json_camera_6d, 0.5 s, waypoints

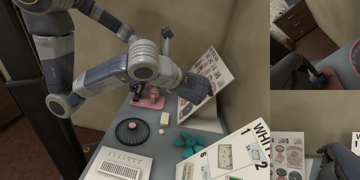R 184 3 455, 28 29 92, 92 18 -34, 72, tips 15 -12 123, 15 106 124, 6 44 75, -10 40 66, -21 39 60. L 16 12 812, 6 79 62, 95 13 -27, 6, tips 15 -31 124, 16 -62 125, 6 -44 74, -10 -41 65, -21 -39 59. Base. Camera 490, -3 -84 -54
{"right": {"position": [0.184, 0.003, 0.455], "rotation": [0.263, -0.941, 0.215, 0.924, 0.182, -0.336], "gripper": 0.072, "thumb": [0.015, -0.012, 0.123], "index": [0.015, 0.106, 0.124], "middle": [0.006, 0.044, 0.075], "ring": [-0.010, 0.040, 0.066], "little": [-0.021, 0.039, 0.060]}, "left": {"position": [0.016, 0.012, 0.812], "rotation": [0.291, -0.605, 0.741, 0.954, 0.132, -0.267], "gripper": 0.006, "thumb": [0.015, -0.031, 0.124], "index": [0.016, -0.062, 0.125], "middle": [0.006, -0.044, 0.074], "ring": [-0.010, -0.041, 0.065], "little": [-0.021, -0.039, 0.059]}, "base": [0.000, 0.000, 0.000]}

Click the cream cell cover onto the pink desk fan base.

{"right": {"position": [0.184, 0.003, 0.455], "rotation": [0.263, -0.940, 0.215, 0.924, 0.182, -0.336], "gripper": 0.072, "thumb": [0.015, -0.012, 0.123], "index": [0.016, 0.106, 0.124], "middle": [0.006, 0.044, 0.075], "ring": [-0.010, 0.040, 0.066], "little": [-0.021, 0.040, 0.061]}, "left": {"position": [0.012, -0.013, 0.794], "rotation": [0.211, -0.614, 0.761, 0.976, 0.090, -0.197], "gripper": 0.015, "thumb": [0.015, -0.023, 0.124], "index": [0.014, -0.071, 0.125], "middle": [0.006, -0.044, 0.073], "ring": [-0.010, -0.040, 0.066], "little": [-0.022, -0.039, 0.059]}, "base": [0.000, 0.000, 0.000]}
